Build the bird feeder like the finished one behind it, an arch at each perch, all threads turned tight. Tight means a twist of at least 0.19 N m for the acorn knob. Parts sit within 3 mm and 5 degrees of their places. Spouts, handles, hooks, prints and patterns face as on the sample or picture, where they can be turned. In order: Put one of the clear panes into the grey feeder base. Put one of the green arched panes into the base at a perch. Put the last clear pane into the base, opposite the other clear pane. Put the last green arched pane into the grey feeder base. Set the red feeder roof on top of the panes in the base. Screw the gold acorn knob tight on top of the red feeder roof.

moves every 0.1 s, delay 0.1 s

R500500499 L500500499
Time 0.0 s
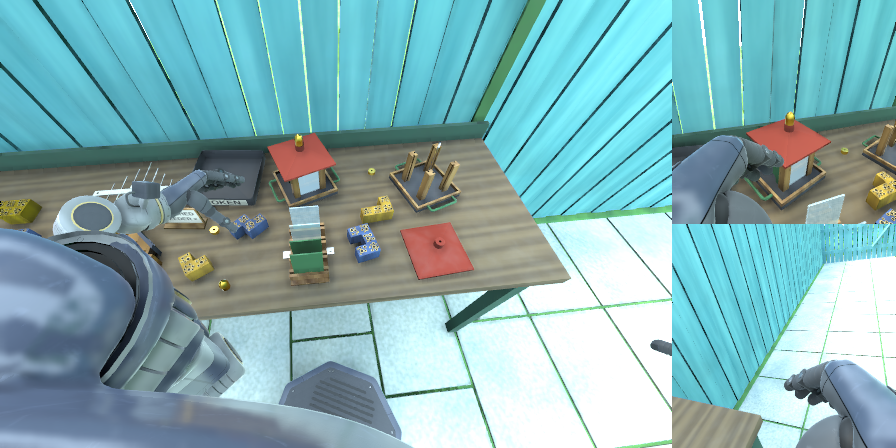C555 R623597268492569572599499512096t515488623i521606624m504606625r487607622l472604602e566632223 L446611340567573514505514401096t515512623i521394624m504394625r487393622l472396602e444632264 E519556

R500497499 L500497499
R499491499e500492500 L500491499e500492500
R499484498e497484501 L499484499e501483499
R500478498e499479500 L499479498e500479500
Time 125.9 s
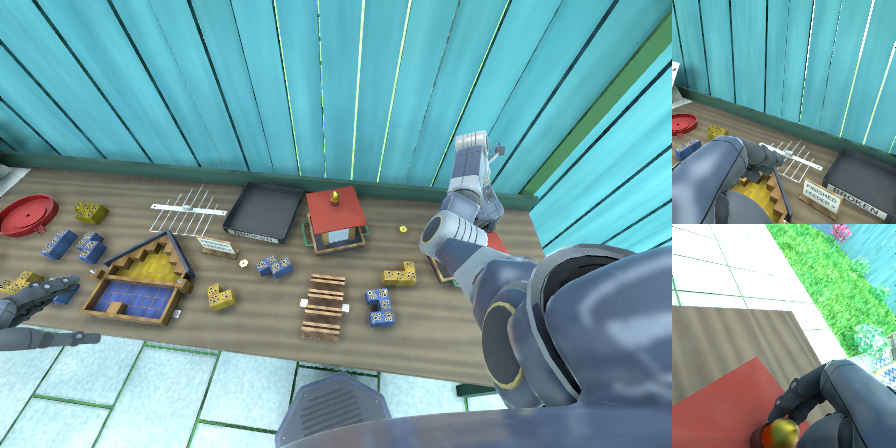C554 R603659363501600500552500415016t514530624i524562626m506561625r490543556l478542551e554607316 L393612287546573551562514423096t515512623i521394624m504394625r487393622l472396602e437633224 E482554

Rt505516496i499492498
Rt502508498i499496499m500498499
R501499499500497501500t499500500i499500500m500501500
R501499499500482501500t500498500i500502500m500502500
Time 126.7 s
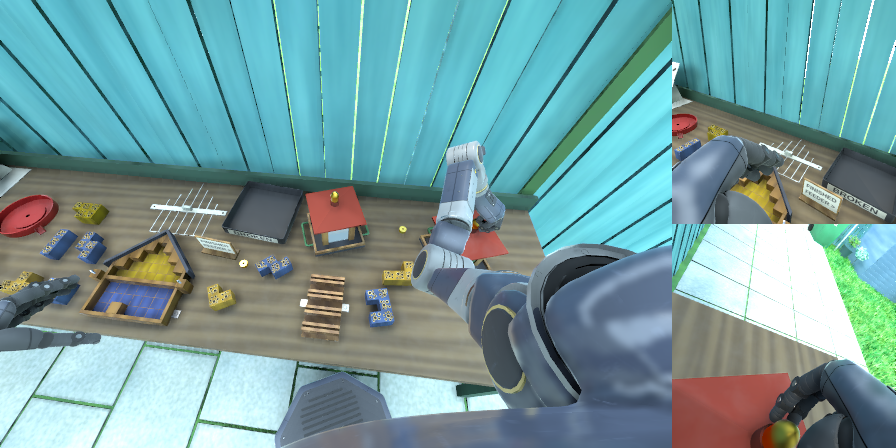C554 R603659363500600500591500458024t514526625i524566626m506565625r490543556l478542551e550618305 L393612287546573551562514423096t515512623i521394624m504394625r487393622l472396602e437633225 E482554

R500499499501448500500t501498500i500503500r500498506l501498506
R500499499501448500500r500500504l501500504
R500499500500448500500m501501501r500500503l501500502
R500499499500448500500r500500502l500500502
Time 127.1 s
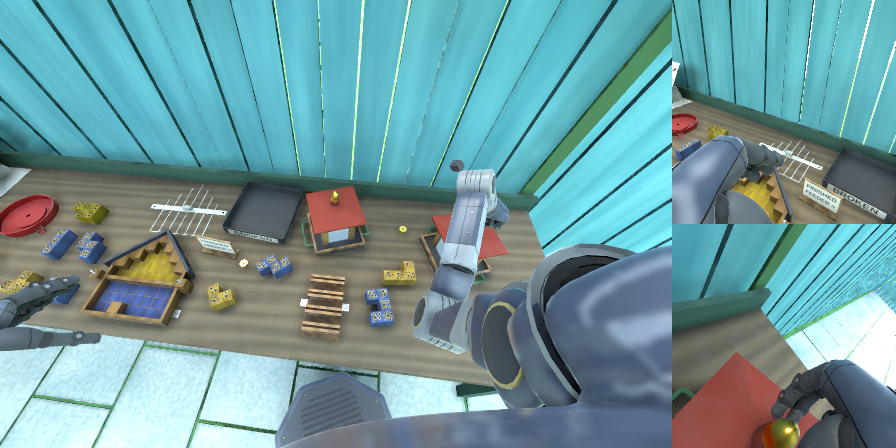C554 R603659364499600500593501536031t515523625i524570626m506569625r490541562l478540556e550629286 L393612287546573551562514423096t515512623i521394624m504394625r487393622l472396602e437633225 E482554

R501499499501449500500r500500502
R501499499501451500500r500500502e517502489
R501499499500451500500r500500502l500500502
R502500499500450500500
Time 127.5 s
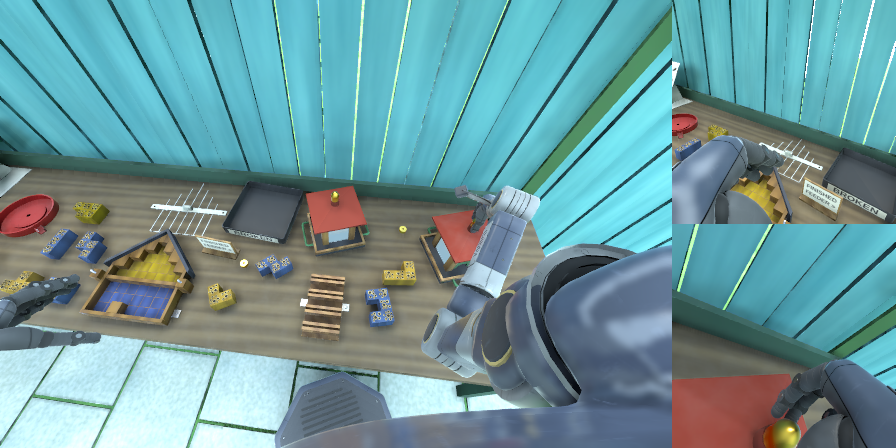C554 R603659364500600499542501591032t515523625i524570626m507570626r490541564l478540558e554631277 L393611287546573551562514423096t515512623i521394624m504394625r487393622l472396602e437633225 E482554

R501499500500448501500l501500501
R501499499500448501500r500499501l501499501
R500499499501448500500e537480523
R500499499500447500500
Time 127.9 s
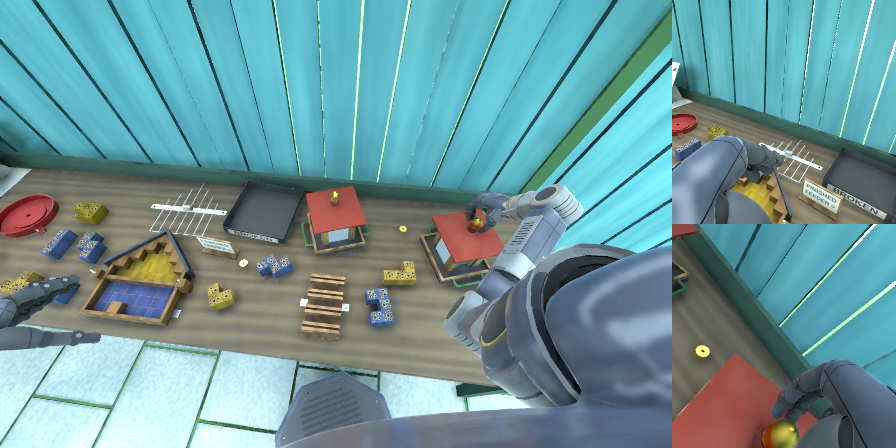C554 R603659364500600499466501594032t515523625i524570626m507570626r490540566l479539560e564627284 L393611287546573551562514423096t515512623i521394624m504394625r487393622l472396602e436633225 E482554

R501499499500447500500
R501499499500458501500
R500498498500479501500
hold
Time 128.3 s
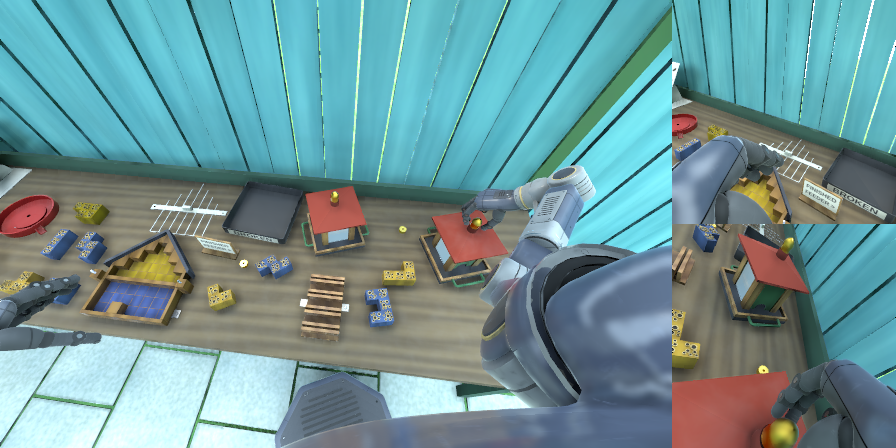C554 R603659364500600499415500552032t515523625i524570626m507570626r490540566l479539560e580615295 L392612287546573551562514423096t515512623i521394624m504394625r487393622l472396602e436633225 E482554

hold
hold
hold
R500500499
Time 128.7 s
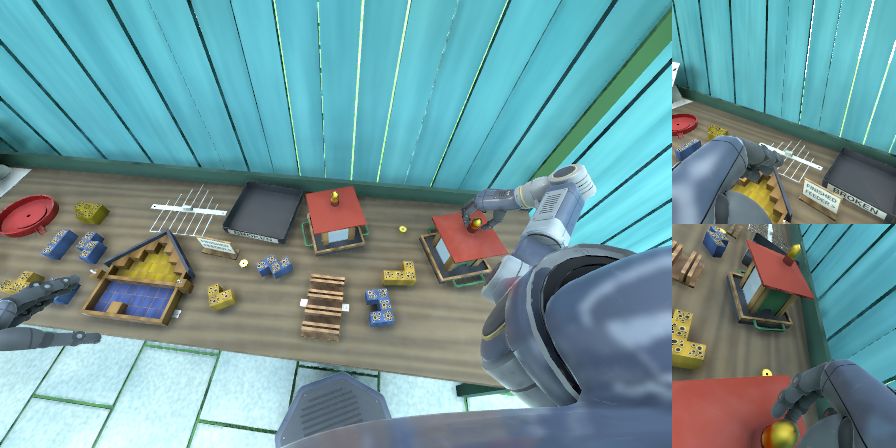C554 R603659364499600499414500551032t515523625i524570626m507570626r490540566l479539560e581614296 L393612287546573551562514423096t515512623i521394624m504394625r487393622l472396602e437633225 E482554

R500501499
hold
R499499499
hold
hold
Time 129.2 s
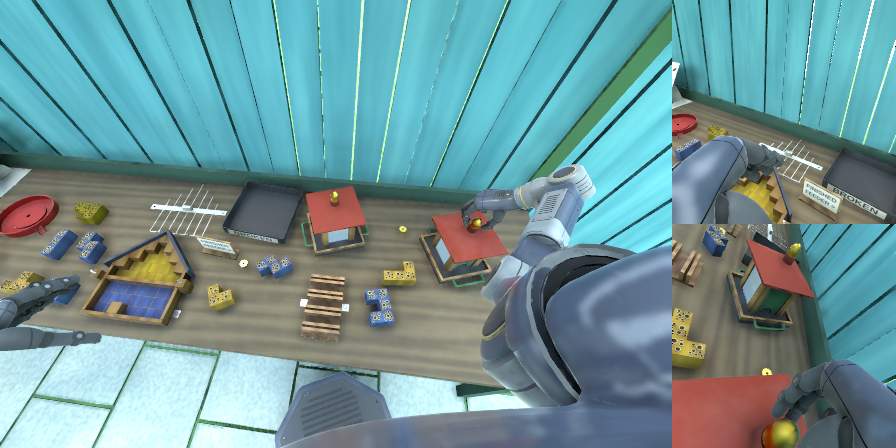C554 R603659364499600499414500551032t515523625i524570626m507570626r490540566l479539560e581614295 L392612287546573551562514423096t515512623i521394624m504394625r487393622l472396602e437633225 E482554

Rt500506500i500494500m500494500
hold
Rt500506500i500494500m500494500
Rt500505500i500494500m500494500
Rt500500499i500494500m500494500
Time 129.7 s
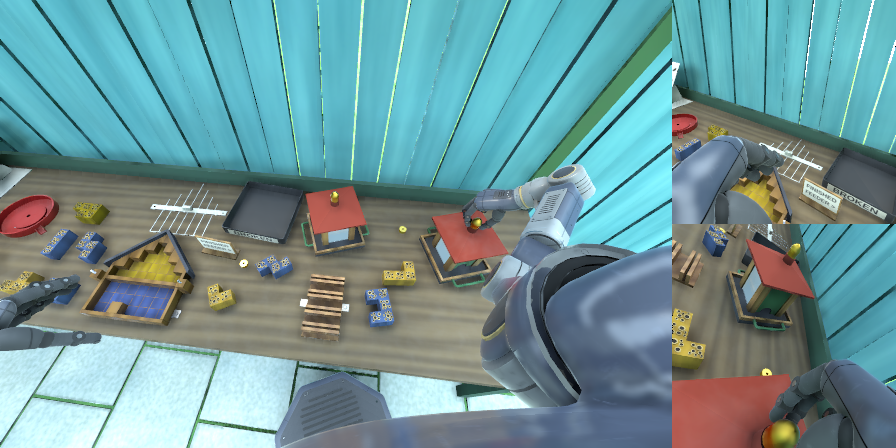C554 R603659364500600499414500551021t515528625i524564626m507564626r490540566l479539560e581614295 L392612287546573551562514423096t515512623i521394624m504394625r487393622l472396602e437633225 E482554

Ri500494499m500499499
Rt501507498i499498499m499497498r500500499l500500499
Rt501514497i499497498m499495497r500500497l500500498
Rl501500497
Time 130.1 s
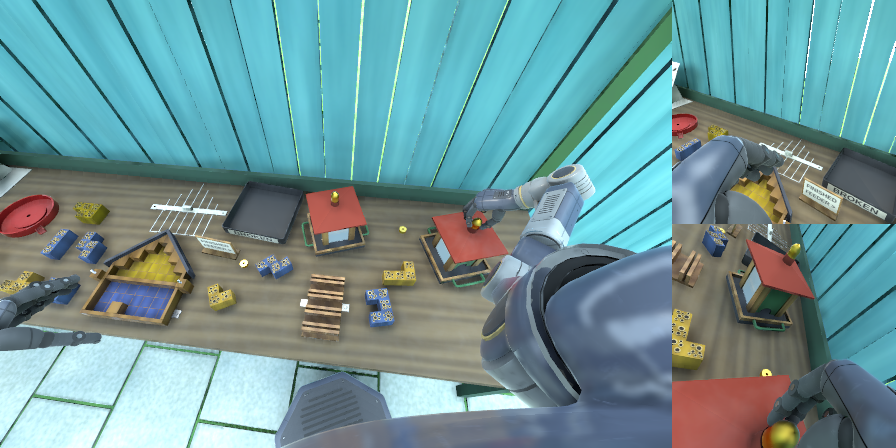C554 R603659364500600499414500551019t515528624i524560626m506563626r490540566l479539560e581614295 L393612287546573551562514423096t515512623i521394624m504394625r487393622l472396602e437633225 E482554

Ri499496498r500500497
R499499499501510499500i499495499m500494498r500500497l501501497
R499499499500532499500r500500497
R499499499500549500500i499494498r500500497l500500498
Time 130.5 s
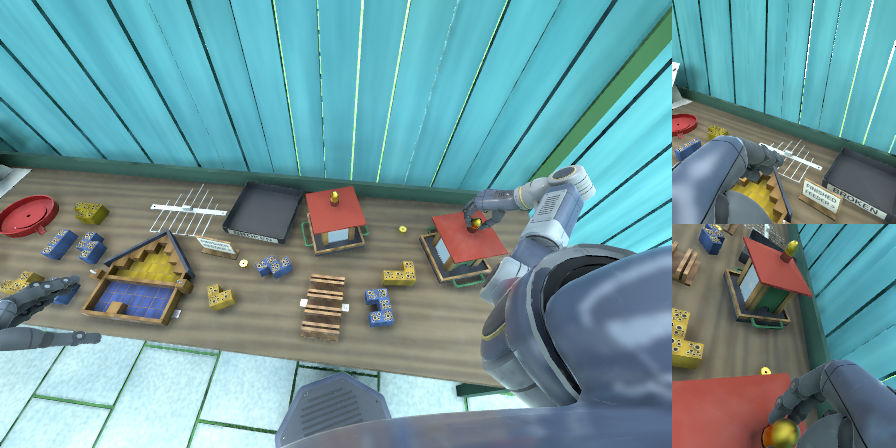C554 R603659364500600500417500556017t515530624i524562625m506563626r490540562l479539556e579616294 L392612287546573551562514423096t515512623i521394624m504394625r487393622l472396602e436633225 E482554

R499499499500554500500t501513497i499493498m500493498r500501497l500500498
R499499499500554500500t501514496m500492497l500500498
R500499499500553500500t503515496r500501497l500501498
R500499499501553500500l500501498
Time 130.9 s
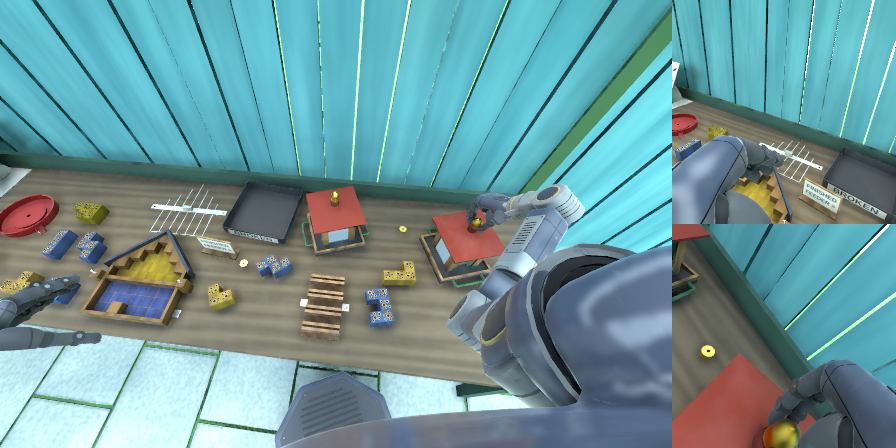C554 R603659364500600499481501598016t514530624i524561625m506563626r490540559l479540554e564627283 L393612287546573551562514423096t515512623i521394624m504394625r487393622l472396602e437633225 E482554

R500499499501552500500i498493498r500501498e472508490
R500499499500552500500e471503503
R500499499499552500500r500501499l500501499e474499513
R500500499500553500500
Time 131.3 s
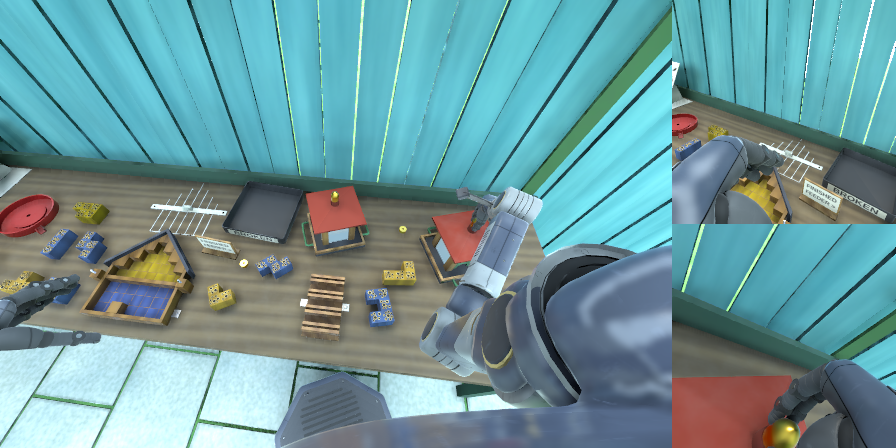C554 R603659364500600500557500582016t514531624i524561626m506563626r490541557l478541552e551631278 L393612287546573551562514423096t515512623i521394624m504394625r487393622l472396602e437633225 E482554

R500500499500554500500
R500499499499555500500i499492497r499502499
R500499499499555500500
R500499499499555500500
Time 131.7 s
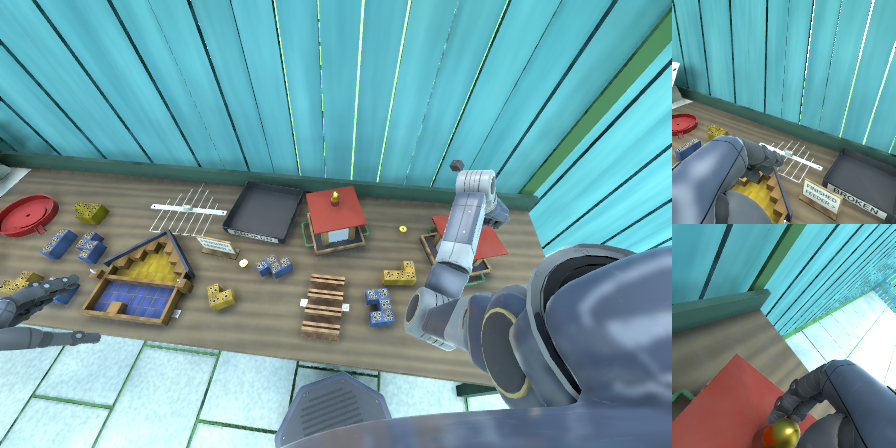C554 R603659364500600500599500515016t515531624i524561626m506563626r490542556l478541551e546627289 L393611287546573551562514423096t515512623i521394624m504394625r487393622l472396602e437633225 E482554

R500499498500555500500
R500499498500555500500
R500499498500553500500
R500499498500548500500
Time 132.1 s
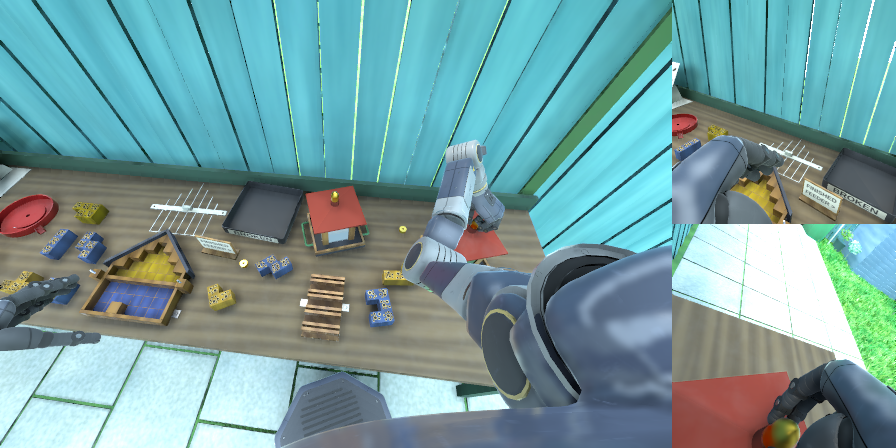C554 R603659364500600500577500437016t515531624i525561625m506562626r490543555l478542551e547613310 L393611287546573551562514423096t515512623i521394624m504394625r487393622l472396602e437633225 E482554

R500499498500530500500
R500499498500511500500
hold
hold
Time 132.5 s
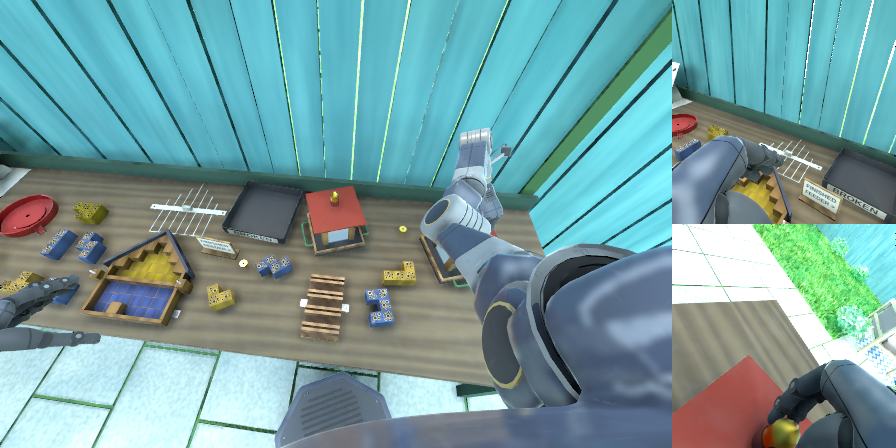C554 R603659363501600500540499408016t514531624i525561625m506562626r490543555l478542551e554601320 L393611287546573551562514423096t515512623i521394624m504394625r487393622l472396602e436633224 E482554

R499498499500498501500t503512497i498494498m500493497
R500498499500493501500t501504499i499498499m500498499
R500499499501475500500t499499500i500501500m500501500
R500499499501457499500t499498500i500502500m500502500
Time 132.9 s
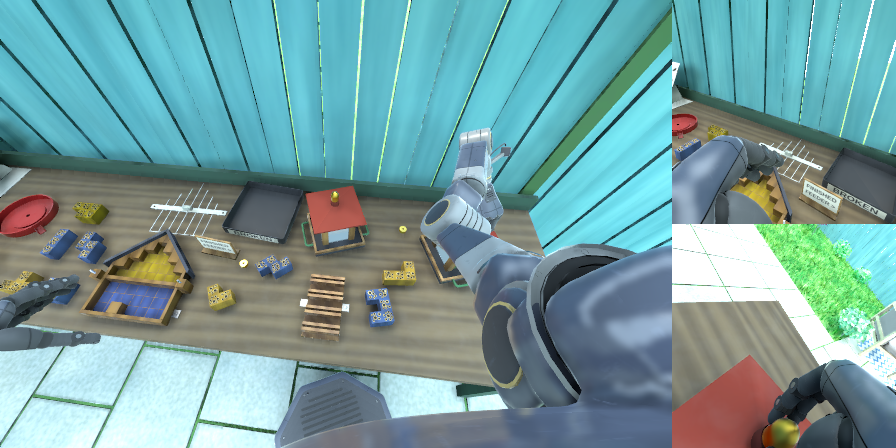C554 R603659363499600499544500410017t515530625i524561625m506563626r490543555l478542551e554602320 L393611287546573551562514423096t515512623i521394624m504394625r487393622l472396602e436633225 E482554

R499499498500449499500t499497500i500503500m500503500
R499499498500446500500t499496500i500504500m500504500
R500499499500445500500t500495500i500507500m500506500r500499502l500499501
R500499499500446500500t501497500r500498506l501498505
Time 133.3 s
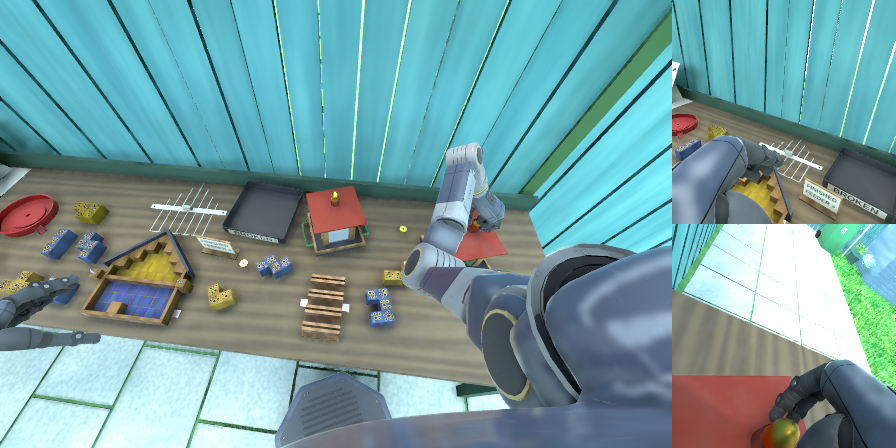C554 R603659364500600500593500463024t514527625i524565625m506566626r490543555l478542551e546620302 L393611287546573551562514423096t515512623i521394624m504394625r487393622l472396602e437633225 E482554

R500499499500446500500i500503500r500498504l501499504
R501499499500446500500r500498506l501499503
R501499499500447500500i499500500m500500499r500499505l501498503
R501499499501448500500r500499505e516506478
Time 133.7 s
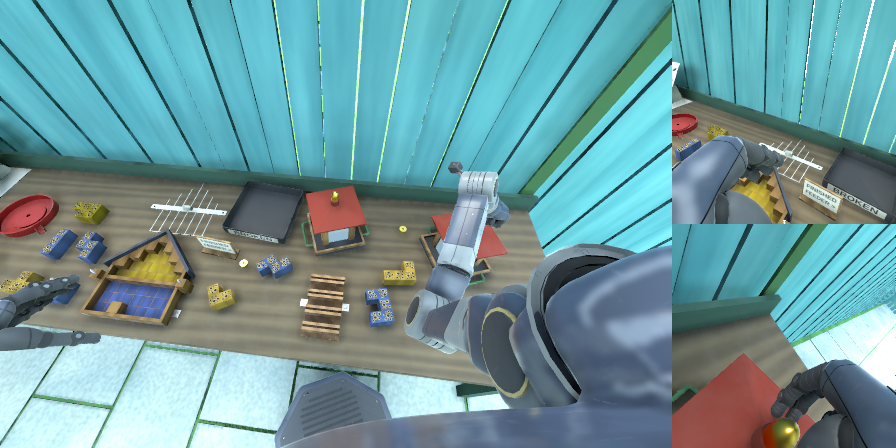C554 R603659364500600499590501543031t515524625i524570625m506571626r490541561l478540555e546629284 L393611287546573551562514423096t515512623i521394624m504394625r487393622l472396602e437633225 E482554

R501500499501448500500r500500502l501499502e526502484
R501501499500447501500r500500502l500500501e533498492
R502500499500446501500r500500501l500501501
R503500498500446501500
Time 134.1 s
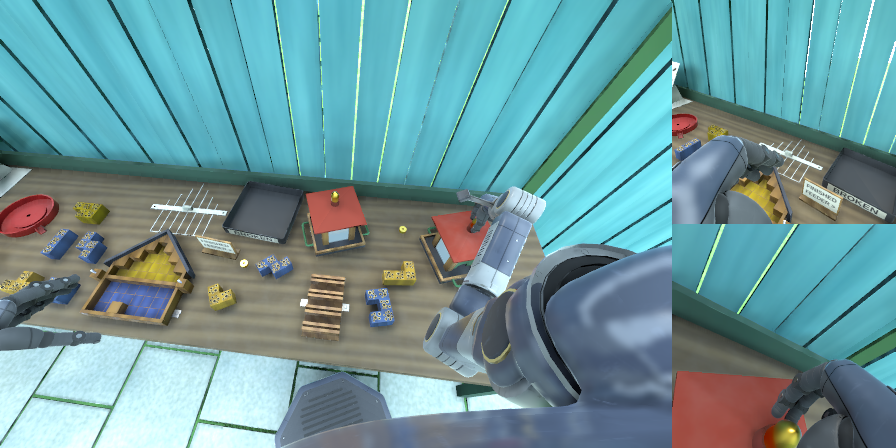C554 R602659364500600499531501595031t515524625i523570625m506570625r490540565l479538558e556630277 L393612287546573551562514423096t515512623i521394624m504394625r487393622l472396602e437633225 E482554

R501499499500445501500l500501501
R501499499500445501500e540478525
R501499499501446501500
R502499498500446500500
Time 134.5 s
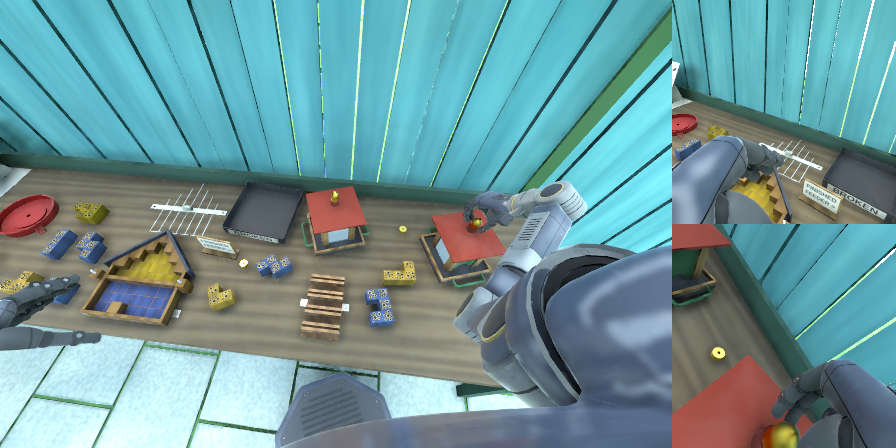C554 R602659364500600499450501587031t515524625i523570625m506570625r490540566l478539559e571624286 L392612287546573551562514423096t515512623i521394624m504394625r487393622l472396602e437633225 E482554

R501498498500447500500
R501498498500450500500
R500498498500464500500
R499498498500484500500
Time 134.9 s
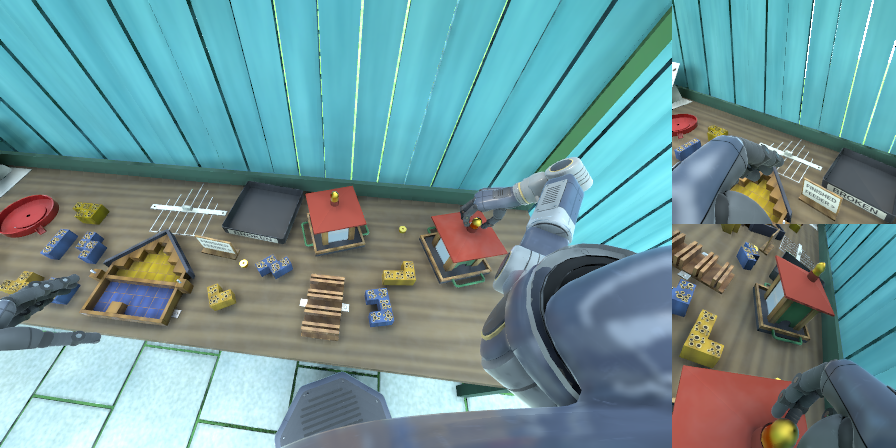C554 R603659364500600500403500525031t515524625i523570625m506570625r490540566l478539559e585607300 L392611287546573551562514423096t515512623i521394624m504394625r487393622l472396602e436633225 E482554

hold
hold
hold
hold
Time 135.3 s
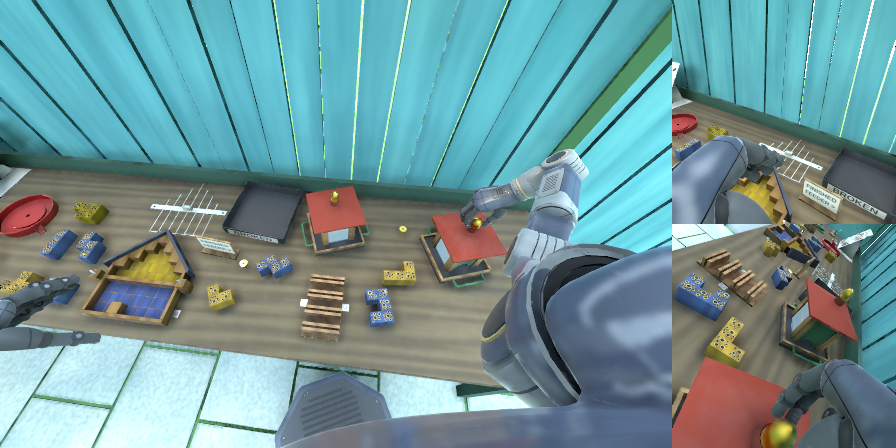C554 R603658364500600500401500511031t515524625i523570625m506570625r490540566l478539559e587603303 L393611287546573551562514423096t515512623i521394624m504394625r487393622l472396602e437633225 E482554

Rt500506500i500495500m500496500
hold
Rt500506500i500495500m500496500
Rt500502500i500495500m500496500
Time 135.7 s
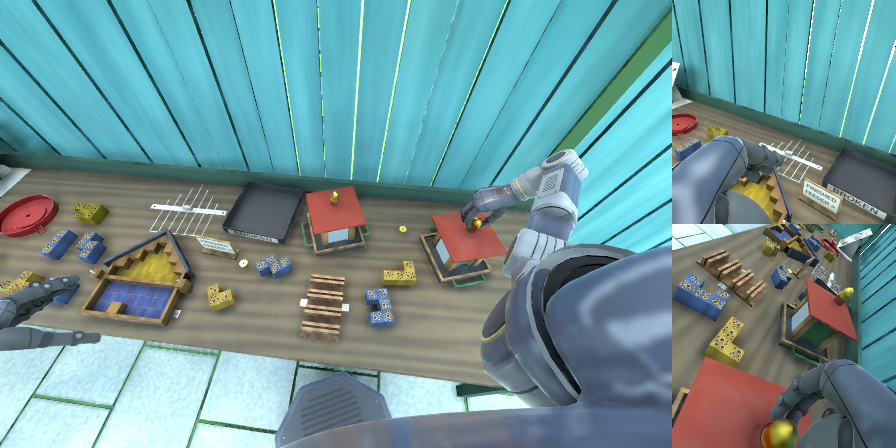C554 R603659364500600500401500511023t515528625i523566625m506567625r490540566l478539559e587603303 L392611287546573551562514423096t515512623i521394624m504394625r487393622l472396602e436633225 E482554

Rt500500499i500495500m500496500
Ri500495500m500496500
Ri500500499m500496501
Ri500498499m500501500
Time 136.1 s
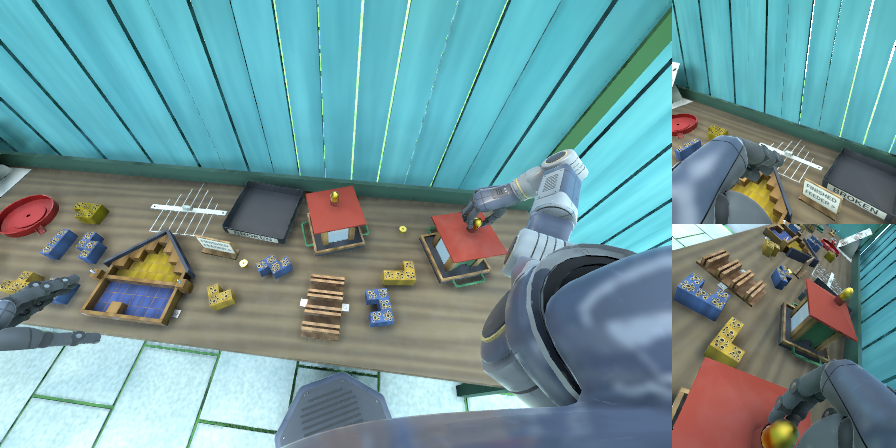C554 R603659364500600500401500511020t515527624i524562626m506563625r490540566l478539559e587603303 L393611287546573551562514423096t515512623i521394624m504394625r487393622l472396602e436633225 E482554

Rt501513497i499493498m500496498r500500499l501500499
Rt502524493i498488497m499491495r500500497l501500497
R500499499500505500500t502522493
R500499499500523500500t501521493i498488496m500490496r500500497
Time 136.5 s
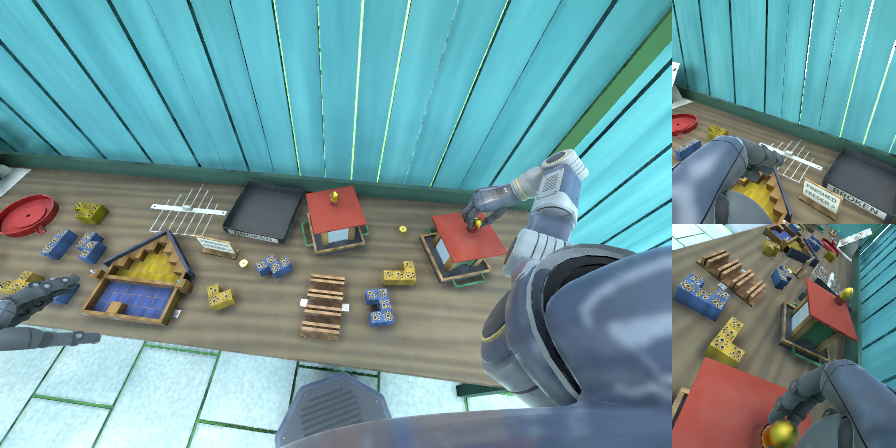C554 R603659364500600499401500512016t516530624i524561625m506562625r490540564l479539557e587603303 L392611287546573551562514423096t515512623i521394624m504394625r487393622l472396602e436633225 E482554

R499499499501540500500t502521493i498487496r500500497l501501498
R499499499501547500500t502522492i498487495m500489495l501501498
R500499499500549500500t503526491i497486495m499487495r500500497l500501498
R500499499500549500500t504523492i498488496m499489496r500500497l500500498
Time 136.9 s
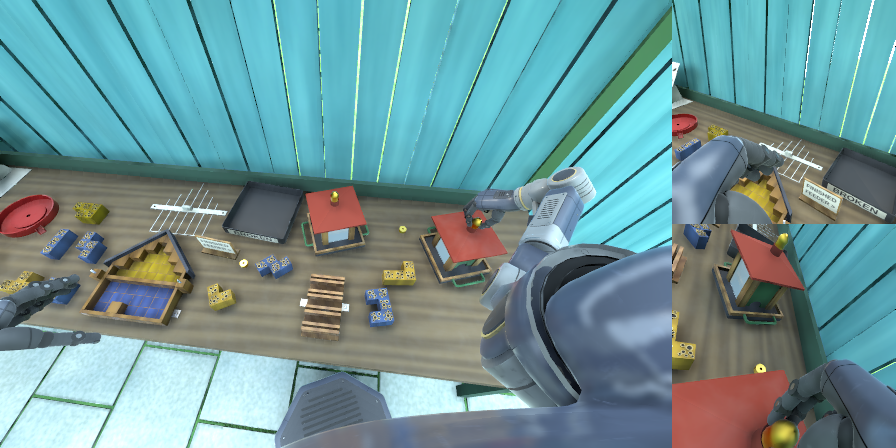C554 R603659364500600500425500566016t514530624i524560625m506562625r490540561l479540555e580616293 L392611287546573551562514423096t515512623i521394624m504394625r487393622l472396602e436633225 E482554

R500499500500549500500t505526490i497487495m499487494l500500498
R500500499500549500500t506529488i497485494m499486493r500501497l500501498
R500499499500549500500l500501498
R500499499500549500500
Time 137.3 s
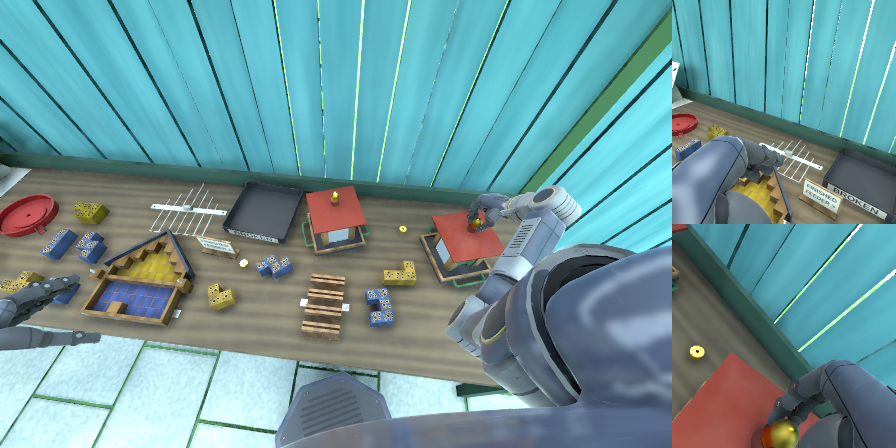C554 R603659364500600499490500600015t514531624i524560625m505561625r490540558l479541552e565627282 L393611287546573551562514423096t515512623i521394624m504394625r487393622l472396602e437633225 E482554

R499499499500549500500i497484494m501487494r500501499l500501499
R500499499500549500500
R500499499500549500500
R499499499500549500500r500502499
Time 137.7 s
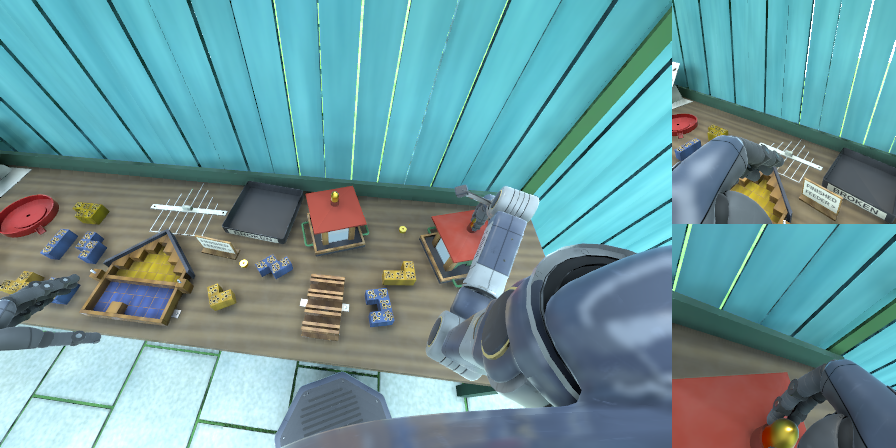C554 R603659364499600500560500580014t514531624i525560625m506562625r490541557l478542551e555631276 L393611287546573551562514423096t515512623i521394624m504394625r487393622l472396602e437633225 E482554

R500499500500547500500
R500499499499542500500e503492523
R500499499499536500500t511525491i496487495
R501499498500532500500t513528489i496485494m499484493r499500500
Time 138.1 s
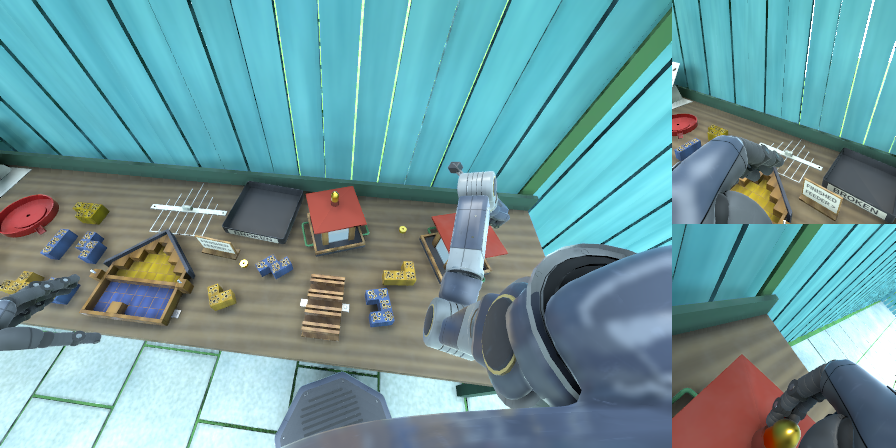C554 R603659364500600500597500526013t509532623i525558625m507563625r490543556l478542551e554629282 L393612287546573551562514423096t515512623i521394624m504394625r487393622l472396602e437633225 E482554

R500499498500530501500
R500499498500528501500
R500499498500526501500t515528489
R500499498499524501500t516528488
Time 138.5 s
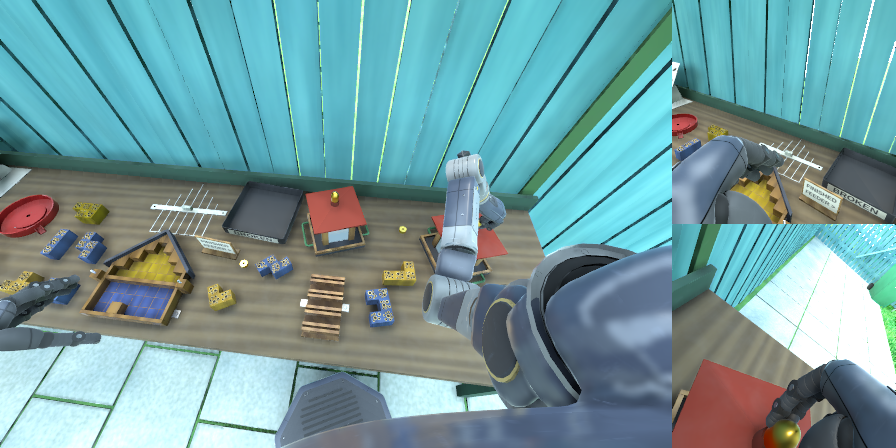C554 R603659364501600501598500482013t509532623i525558625m508563625r490543556l478542551e554625293 L393612287546573551562514423096t515512623i521394624m504394625r487393622l472396602e437633225 E482554

R499499498499521501500
R499499498500518500500t516529488
R499499497500517500500t516529488m498483492
R499499497500514501500
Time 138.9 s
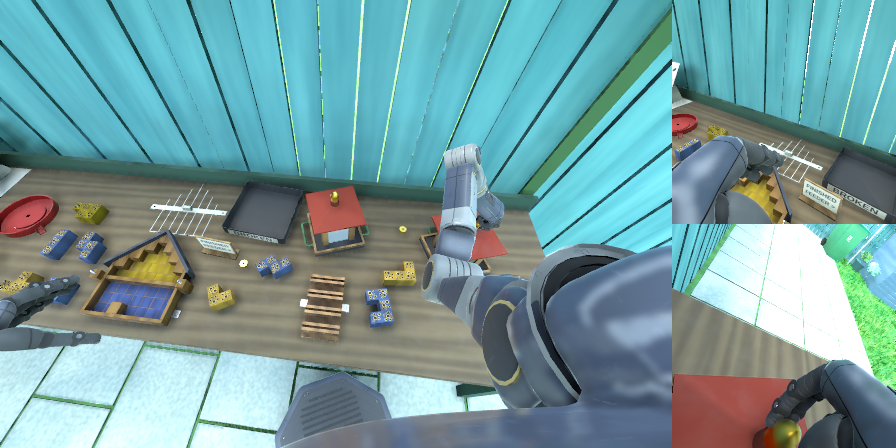C554 R603659364501600500589499454013t510532623i525558625m508563625r490543556l478542551e554620301 L393612287546573551562514423096t515512623i521394624m504394625r487393622l472396602e437633224 E482554

R499499497500510501500t518529487i495486493
R499499496500508501500
R499499496500506501500
Rt509528488i496486495m498479491
